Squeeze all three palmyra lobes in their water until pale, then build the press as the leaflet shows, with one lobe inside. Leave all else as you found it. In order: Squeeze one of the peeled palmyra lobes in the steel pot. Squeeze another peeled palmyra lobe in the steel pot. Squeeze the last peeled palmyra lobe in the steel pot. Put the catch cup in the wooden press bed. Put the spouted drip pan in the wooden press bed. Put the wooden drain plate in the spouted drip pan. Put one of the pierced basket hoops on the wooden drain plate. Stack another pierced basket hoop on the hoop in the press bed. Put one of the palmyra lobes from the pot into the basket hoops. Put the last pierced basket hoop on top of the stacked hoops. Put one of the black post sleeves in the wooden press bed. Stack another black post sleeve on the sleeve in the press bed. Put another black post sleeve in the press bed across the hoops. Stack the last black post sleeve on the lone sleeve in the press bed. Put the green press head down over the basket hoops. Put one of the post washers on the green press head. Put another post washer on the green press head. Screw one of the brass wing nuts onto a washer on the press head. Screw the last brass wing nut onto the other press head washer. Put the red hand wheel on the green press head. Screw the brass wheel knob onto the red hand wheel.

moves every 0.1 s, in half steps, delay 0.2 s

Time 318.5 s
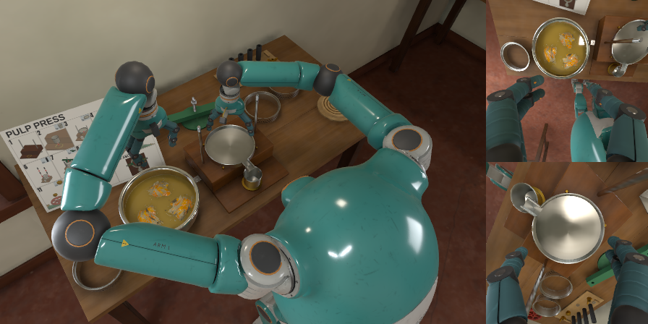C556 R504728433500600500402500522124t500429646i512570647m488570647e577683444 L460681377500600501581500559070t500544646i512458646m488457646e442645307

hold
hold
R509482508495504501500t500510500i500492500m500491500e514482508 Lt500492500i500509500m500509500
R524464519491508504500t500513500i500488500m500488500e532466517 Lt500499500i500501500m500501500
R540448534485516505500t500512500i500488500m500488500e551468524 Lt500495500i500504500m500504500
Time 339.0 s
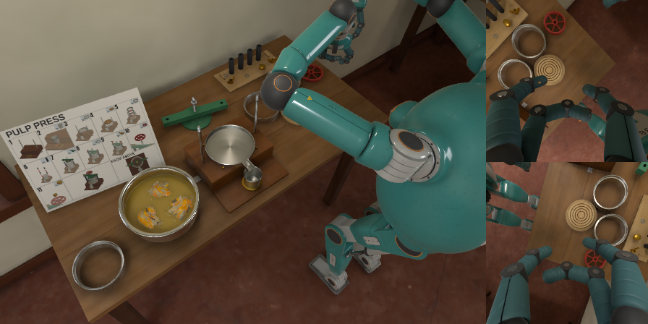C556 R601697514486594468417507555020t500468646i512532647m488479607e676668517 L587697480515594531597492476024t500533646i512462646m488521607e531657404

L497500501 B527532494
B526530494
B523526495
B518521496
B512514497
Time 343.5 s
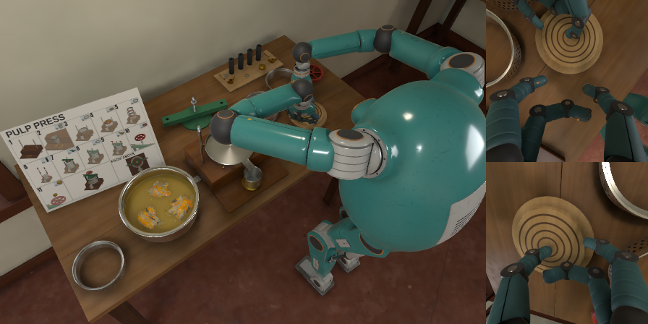C556 R576765495512598485430519569021t500468646i512532647m488479607e643699511 L572755465519593530594491466024t500533646i512462646m488521607e502689402

R562464545484494528500
R580478553481496533500
R578486550482496531500
R560492537486496524500
R541494526490496517500
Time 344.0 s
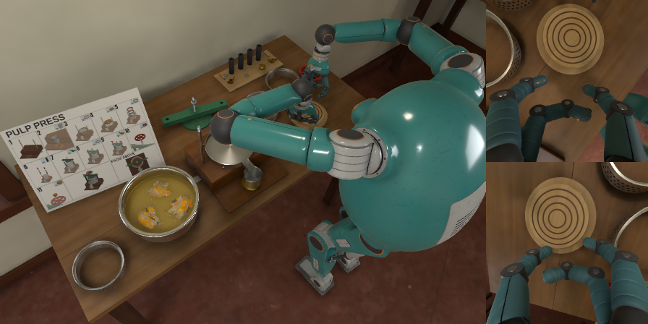C556 R591756505491596473424511564020t500468646i512532647m488479607e670696518 L573755465519593530594492466024t500533646i512462646m488521607e502689402

R520498514
R506500506
R500500500
R500500500500500500500
Li500506501
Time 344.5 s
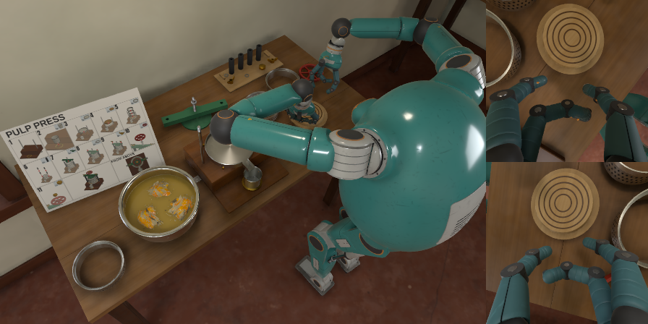C556 R596756508485594468422508563020t500468646i512532647m488479607e679696517 L572755465519593530594492466024t500533646i512462646m488521607e502689402

hold
hold
Li500503500
hold
hold
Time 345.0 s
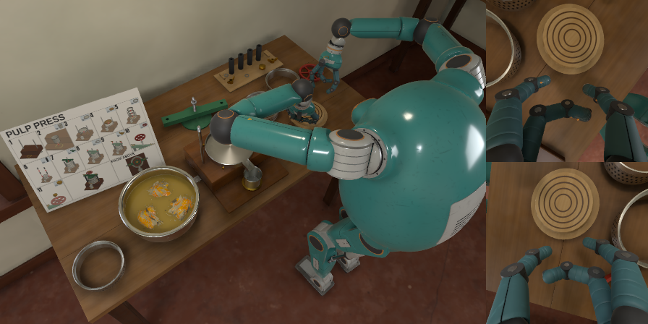C556 R596756508484594468423508563020t500468646i512532647m488479607e679696517 L572755465519593530594492466021t500533646i512468647m488521607e502689402

hold
hold
hold
hold
R494528499497500501500 L500518507
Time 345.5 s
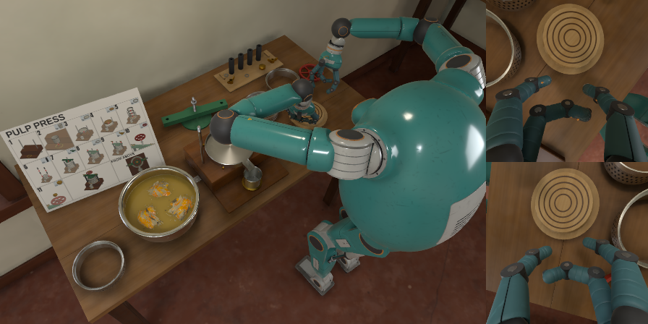C556 R596756508484594468423508563020t500468646i512532647m488479607e679696517 L572755465519593530594492466021t500533646i512469647m488521607e502689402

R489554498 L502536513500502500500
R494566499 L502552513
R497558501e491522495 L500554512
R498546499 L500548507
R500532500 L499536502
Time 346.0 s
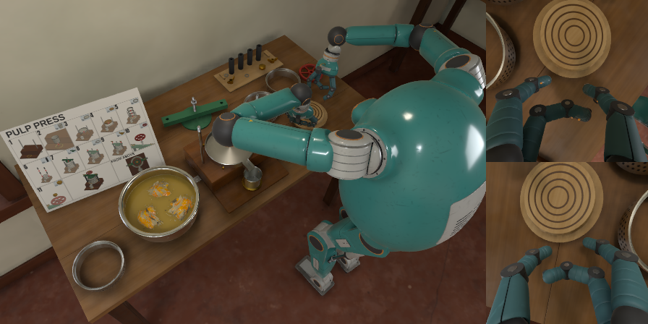C556 R594768508484593467422509562020t500468646i512532647m488479607e677702516 L573764468520593529593491465021t500533646i512469647m488521607e504696403

R500516500 L500528500
R500506500 L500522500
L498512499
hold
L500500500
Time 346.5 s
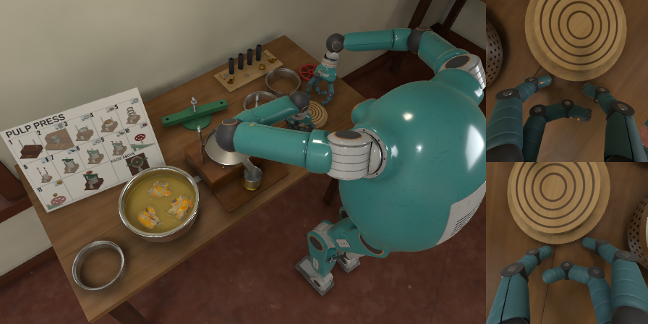C556 R594772508484593467422509562020t500468646i512531647m488479607e676704515 L573771468520593530593491465021t500533646i512469647m488521607e505700403

hold
hold
L500500500
hold
R500502500 L500502500
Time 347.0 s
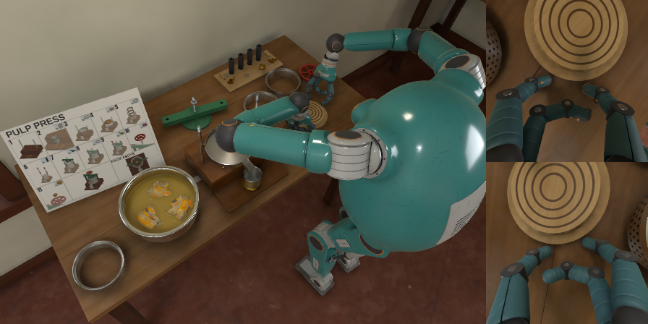C556 R594772508484593467422509563020t500468646i512531647m488479607e676704515 L573771468520593530593491465021t500533646i512469647m488521607e505700403

R500504500 L499504502
L501504503
R501504498
hold
L500504500t500501500
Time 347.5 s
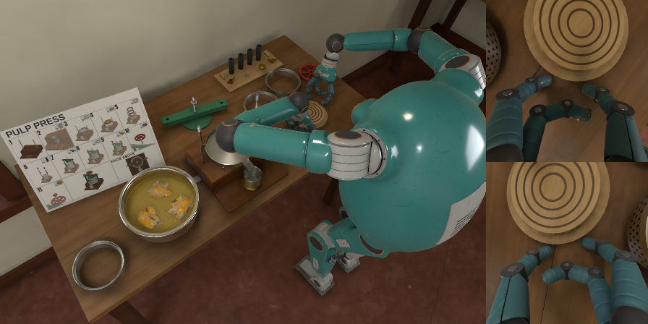C556 R594772508484593467422508563020t500468646i512531646m488479607e676704515 L573772468520593530593491465021t500533646i512469647m488521607e505700403

hold
hold
R498504496 L501504503
R496504491 L505504507
R494504487 L506504513
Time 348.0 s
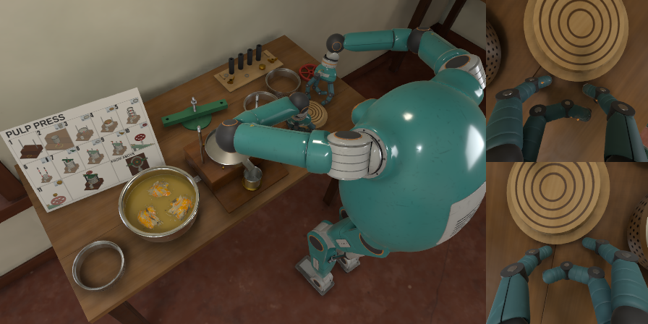C556 R594772507484593467423508563020t500468646i512531646m488479607e676704515 L573772468520593530593492465021t500533645i512469646m488521607e506700403

R494504487 L506504513
R494504487 L506502510
R492504486 L506502513
R499500502500500500500 L499500502500500500500i500499502
hold
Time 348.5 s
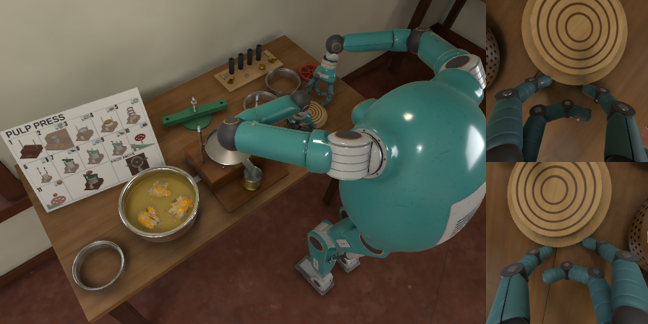C556 R594772506484594468423508563019t500469646i512531646m488479607e676704515 L574772469519594529593492465021t500532645i512469646m488521607e507700405

hold
hold
Li500498500
Lt500501500
R498502496 L502502504i500497499
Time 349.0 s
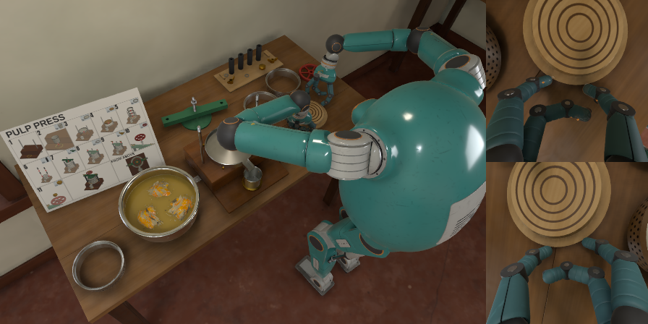C556 R594772507484594468423508563020t500468646i512531647m488479607e676704515 L573772470519594529593492465021t500533645i512469647m488521607e506700405

R496502491 L505502507i500497498
R494502487 L507502511i500497498
R493502484 L506502513i500499499
R491502483i500499500 L505500515i500502500
R491502483 L507500516t500501501i500507502
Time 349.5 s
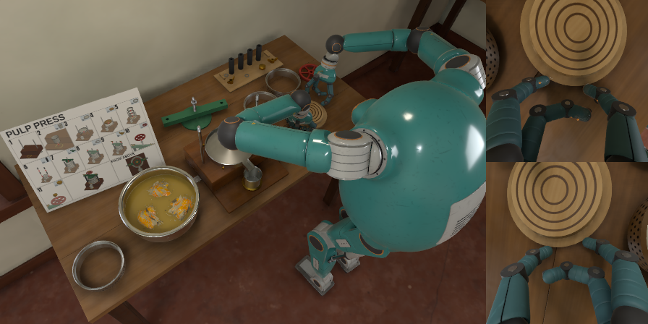C556 R593772506484594469423508564020t500469646i512532646m488479607e676704515 L574772470519594528593492465024t500534645i512465645m488521607e507700406

Ri500497500 Li500509503
Ri500498501 Li500508503
Li500508503
Li500510502
Li500512501
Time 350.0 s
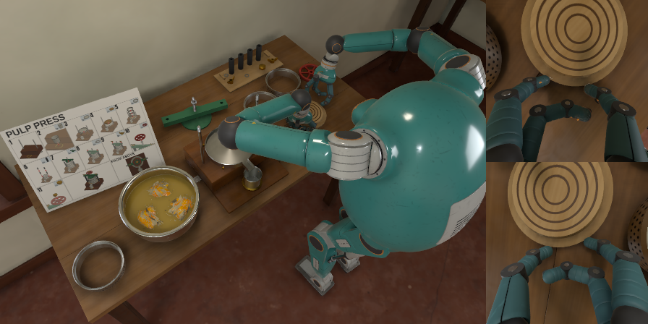C556 R593772506484594470423507564020t500469646i512533647m488479607e676704515 L573772470517594528594493466025t500536646i512466647m488521607e507700406

R489490482 L512490516i500514499
R489468482 L513470514i500515497
R488446484 L512448516t500499500i500512497
R488436484 L513434514
R489428482 L513422514
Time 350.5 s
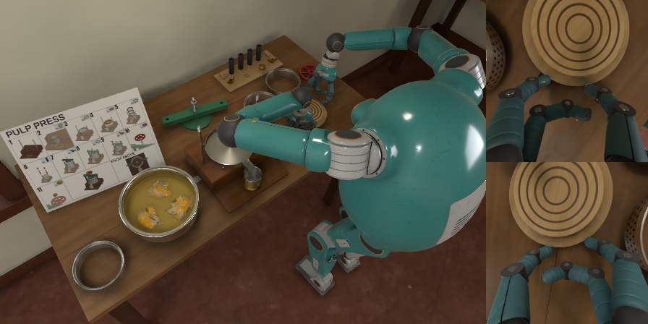C556 R594766506485594470424508564021t500469646i512534647m488479607e677701516 L573767470517595528594492467025t500536646i512467649m488521607e506697407

R489416482 L513408514
R489406482 L513400514
R488400481 L511394513
R488396481e492452509 L511392513
R489398482e491450508 L513392514e499436509
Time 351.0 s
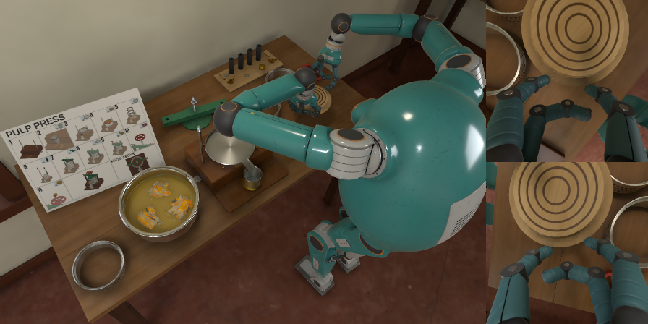C556 R594744506485594471424508564021t500469646i512534647m488479607e677691519 L573745470517595527594492467025t500536646i512466648m488521607e504684408

R490396481 L513392514e502436508
R490396481 L513392514e504438505
R488398481 L513394514
R487400483494496503500 L510392515
R475404492494490503500 L503398523506498497500
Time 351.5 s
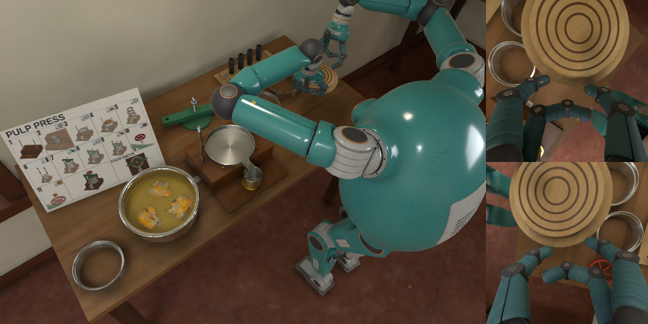C556 R594717506485594471424508564021t500469646i512535647m488479607e676677520 L573718470517595527594492467025t500535646i512466648m488521607e504668408

R451410509495478504500 L493406533506488497500i500506497
R430434522494472503500 L479426544506482497500
R418462529494472503500 L468454551506482497500i500507497
R428484525495476501500e408470483 L468476551506484497500i500513497
R440492516496478502500e428470481 L477488544505488499500i500520497
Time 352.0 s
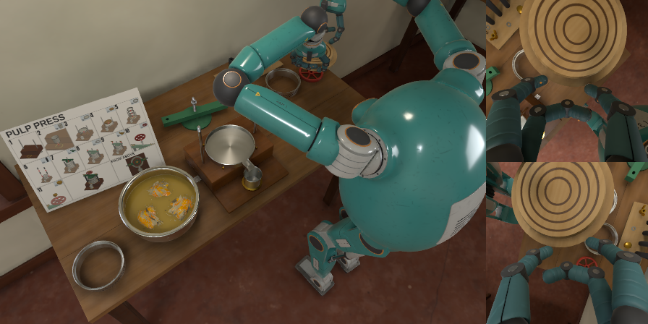C556 R582698514489594468416508553022t500469646i512538648m488479607e658669519 L568699476514595529598492480028t500536646i512461647m488521607e506658408

R461494503498484503500 L489492531505492499500i500520497
R478498490 L500494521
hold
hold
hold
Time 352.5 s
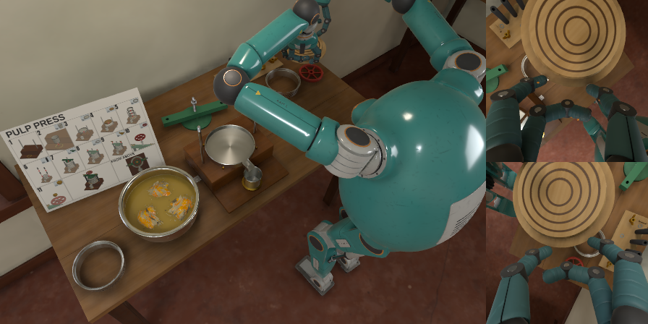C556 R575697520492594467412509546024t500468646i512539648m488479607e648664516 L563698480512595530599492487030t500538646i512462646m488521607e506658409

B500500503
B501499511
B502499523
B504498535
B505498545
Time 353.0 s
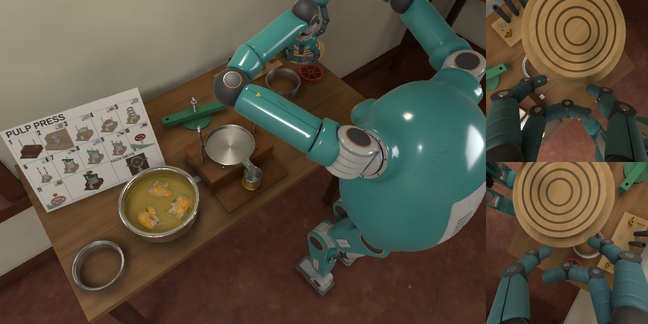C556 R571697518493594467410508543024t500468646i512539648m488479607e644664517 L561698478511595531599492490030t500538646i512462646m488521607e506658405

B506498555
B506497563
B507497569
B507497574
B508497578
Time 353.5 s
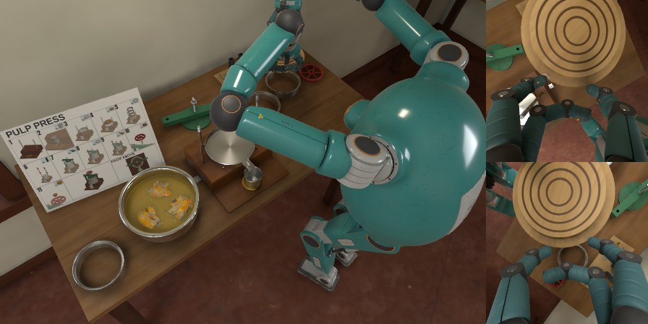C556 R546697506500594466403508523024t500468646i512539648m488479607e617664520 L543698465504595532599492511030t500539646i512462646m488521607e505658382

B508496580
B508496579
B508496577
B507497573
B507497568
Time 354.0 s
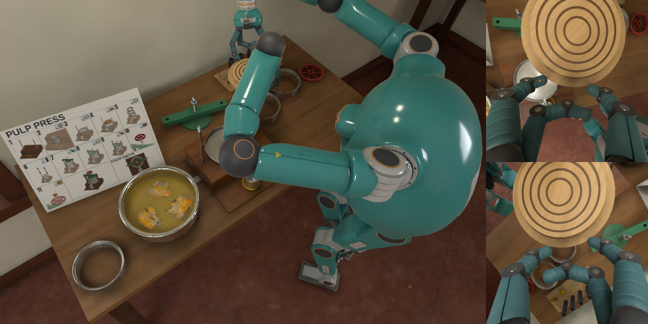C556 R515698481510594468401508494024t500468646i512539648m488479607e580664515 L525698441495595532592492539030t500539646i512462646m488521607e513658350

B506498560
B505498552
B504498542
B503498532
B502499520
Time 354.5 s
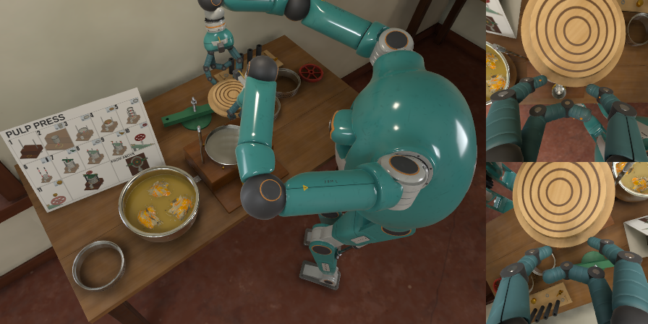C556 R499698457517594471404509473024t500468646i512539648m488479607e554664505 L517698420488595530581492558030t500539646i512462646m488521607e524658329

B501500508
hold
hold
hold
hold
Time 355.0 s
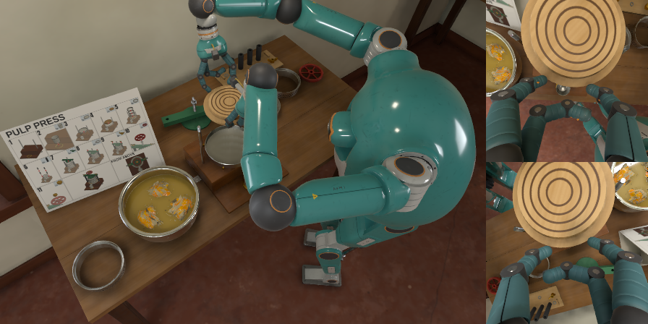C556 R496697453518594471405508470024t500468646i512539648m488479607e550664502 L516698417487595530579492561030t500539646i512462646m488521607e526658326

hold
R508494481496496499500 L496490516
R508498481 L496494517505500503500
R508530481 L496528517
R506570482496496499500 L496568516
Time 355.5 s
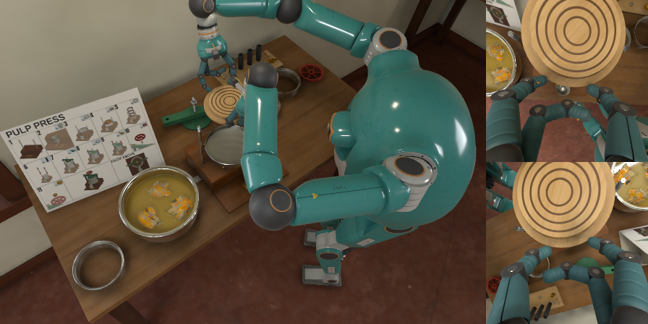C556 R496697453518594471405508469024t500468646i512539648m488479607e550664502 L516697417487595530579492561030t500539646i512462646m488521607e526658326

R505594480 L496592516505500503500
R505596480496496499500 L494592516
R508598481 L496592516
R510596481 L498590515505500503500
R508590481e502542499 L496584516
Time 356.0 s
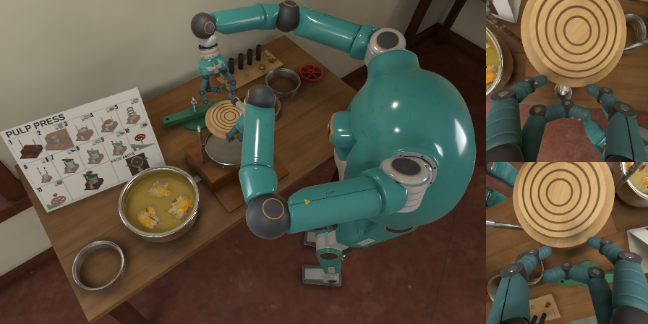C556 R496720453518594471406508468024t500468646i512539648m488479607e551676505 L516720417486595529578492562030t500539646i512463646m488521607e525670325

R506580482 L494574516
R508560481 L493554514
R508546481 L495538514
R508524481 L495518514
L494502516
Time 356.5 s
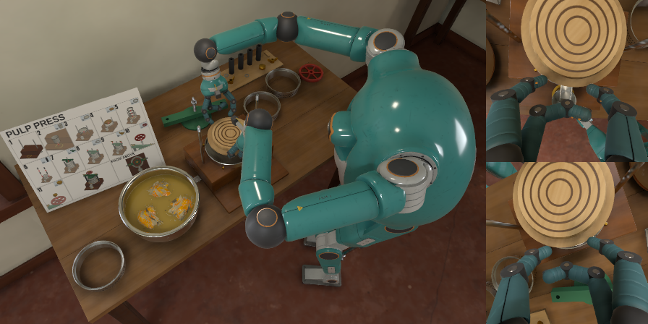C556 R496738453518594471406508467024t500468646i512539648m488479607e552685506 L517739417486595529578492562030t500539646i512463647m488521607e525680325

hold
hold
R504516483 L489508515
R502530483 L488524516
R504534483 L489528515
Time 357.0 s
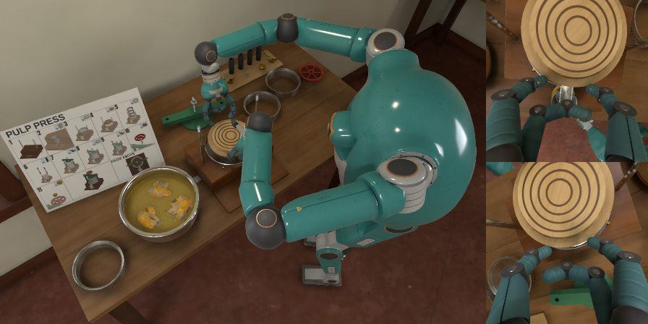C556 R496740453518594471406508467025t500467646i512539648m488479607e552686505 L516741418486595530578492562030t500539646i512463647m488521607e525682325

R504526483 L492518517
R506516482 L494506516
hold
hold
hold
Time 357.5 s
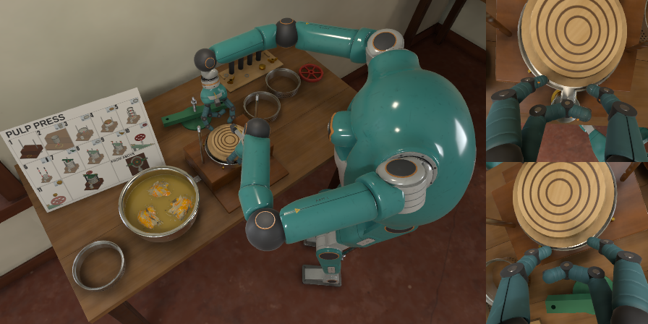C556 R496746454518594471406508467025t500467646i512539648m488479607e552689505 L516746418486595530578492562030t500539646i512463647m488521607e525685326

R503500489t500472500i500499499m500544537 L498494507t500521499i500500501m500456537
R499498496t500476500m500556540 L502492499t500518499i500500501m500444540
R496494501498498499500 L505488495i500499500
R493486512t500493498 L508486490t500506499
R494464508t500497499 L504466493e500472492
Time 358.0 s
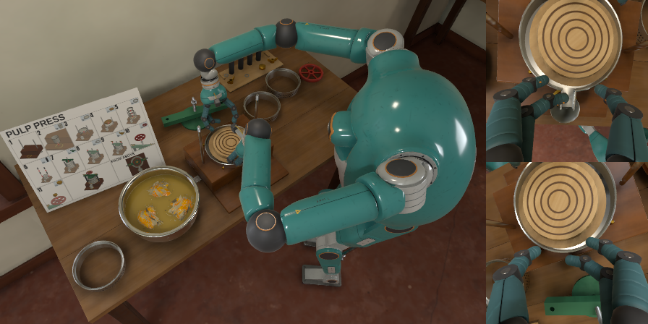C556 R495745453519594470406508466068t500445646i512537647m488524645e551689504 L516745417485594531578492562069t500556646i512464647m488476645e526685324

R499440504t500499499 L501442498t500500499
R500420500t500509499 L502420499t500491499
R500414500t500517500 L502414499t500483500
R500426500t500517500e496458501 L500426500t500482500
R500448500t500513500 L500448500t500486500
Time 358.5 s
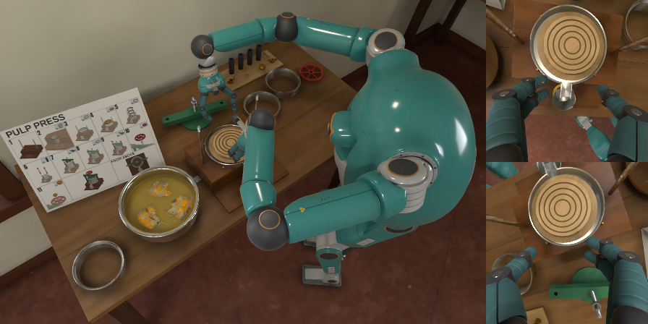C556 R494729454519594470406508466069t500450646i512537647m488535647e551681504 L517729416485594532578492562069t500551646i512464647m488465646e526675323

R500474500t500504499i500494499m500496499 L498472501t500496499i500506499m500504499
R500490500t500514497i500484497m500487497 L498490501t500486498i500514498m500513498
Rt500503500i500498500m500498500 L500500500t500497500i500502500m500502500
Rm500504501 Li500497501m500496501
Lt500504501i500493501
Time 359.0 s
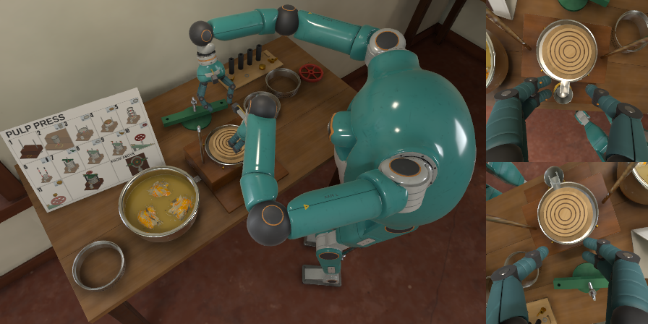C556 R495722454519594470406508466043t500467644i512528645m488527645e550677504 L517722416485594531578492562043t500532645i512472646m488473645e525671323

hold
Rt500498500i500503500m500503500
Rt500487501i500513501m500513501
Rt500463498i500535499m500535499
Rt500446488i500553490m500553490
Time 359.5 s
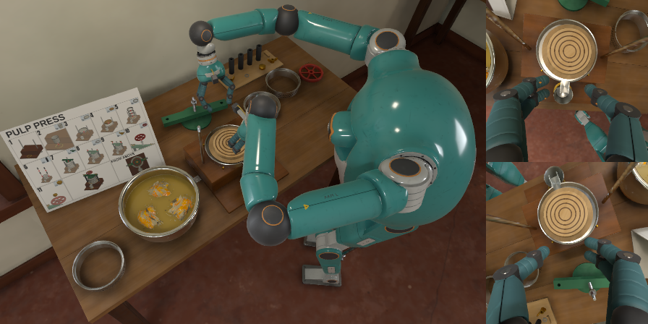C556 R495722454519594470406508466058t500462646i512537647m488537647e550677504 L517722416485594531578492562054t500536646i512465647m488465647e525671323

Rt500447479i500551484m500551484
Rt500465481i500535484m500535484
Ri500521487m500521487
Rt500490492
Rt500493494
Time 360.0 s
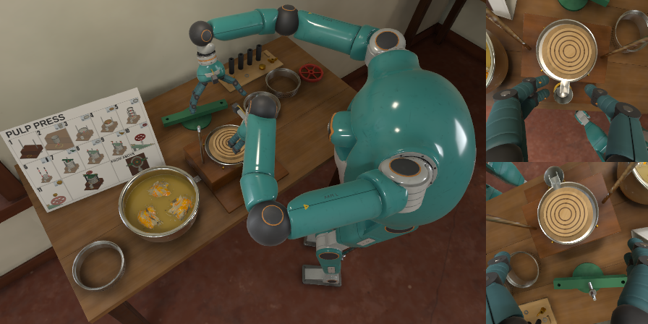C556 R495722454519594470406508466126t500405632i512597633m488597632e550677504 L517722416485594531578492562054t500536646i512465647m488465647e525671323

Rt500497497
L499496496
L497484480498500499500
L494470460493500498500
L490452437488500495500
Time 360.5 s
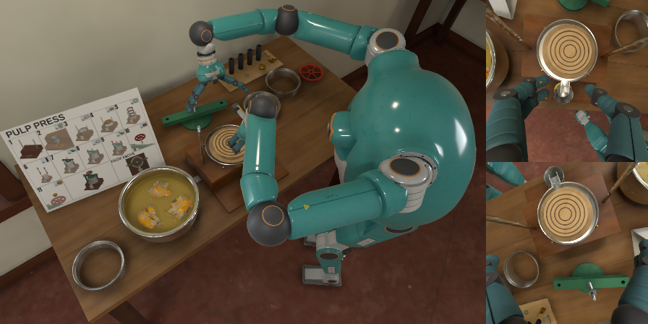C556 R495722454519594470406508466126t500398626i512602629m488602629e550677504 L516721415486594531578492562054t500536646i512465647m488465647e526670322

L488440421486500493500
L486434413485500491500
L485434411485500491500
L485432411483500492500e533454458
L485432411483500492500e530460465
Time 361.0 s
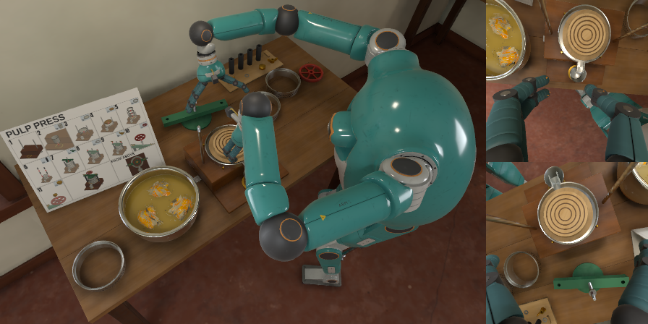C556 R495722454519594470406508466126t500398626i512602629m488602629e550677504 L513705394491598520578495562054t500536646i512465647m488465647e532660310

L486434413483500492500e529464470
L486438413483500492500e526470475
L488440421486500493500e524474479
L489450433488500495500
L491462451491500496500e513478495
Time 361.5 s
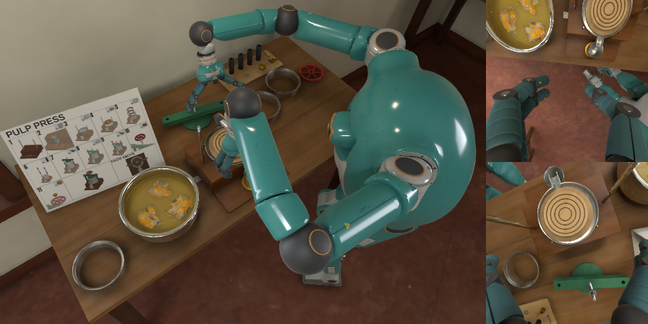C556 R495722454519594470406508466126t500398626i512602629m488602629e550677504 L509688370498600506578498563054t500536646i512465647m488465647e540651301

L493474467493498498500e514474496
L498488484496500499500
L498496494
hold
hold
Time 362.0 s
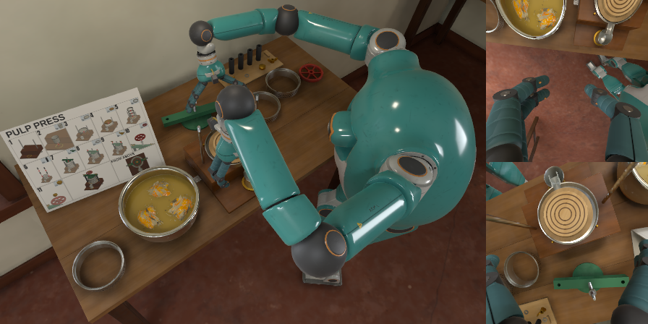C556 R495722454519594470406508466126t500398626i512602629m488602629e550677504 L508682362500600501578500563054t500536646i512465647m488465647e543647300

hold
hold
B498502494
B494507480
B489513462
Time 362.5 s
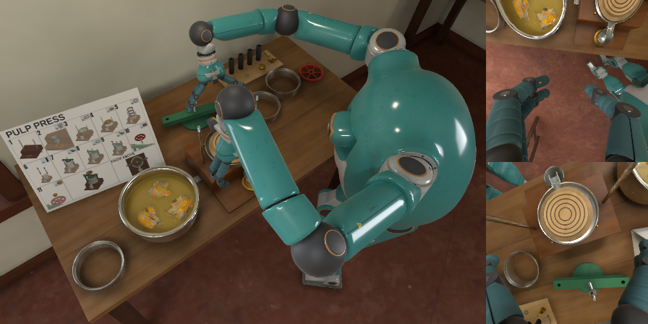C556 R495722455519594470406508467126t500398626i512602629m488602629e551677504 L507682363500600500578500563054t500536646i512465647m488465647e543647300

B485517447
B483520440
B484520442
B486517451
B490511465
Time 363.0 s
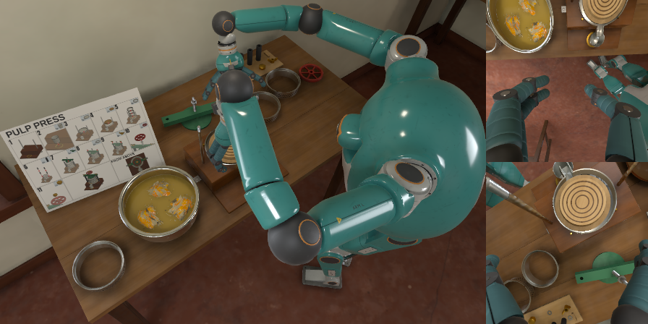C556 R512722468513594467402508485126t500398626i512602629m488602629e576677506 L508682375500600500588500547054t500536646i512465647m488465647e531647307

B496505484
hold
hold
hold
hold
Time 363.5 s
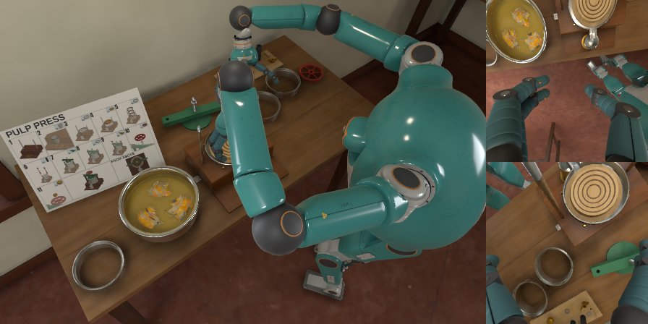C556 R518722471511594466401508491126t500398626i512602629m488602629e585677506 L508682379500600500591500541054t500536646i512465647m488465647e527647310

hold
hold
hold
R511514517509510500500t500508507i500491505m500491505
R527530536518522499500t500502501i500499501m500498501
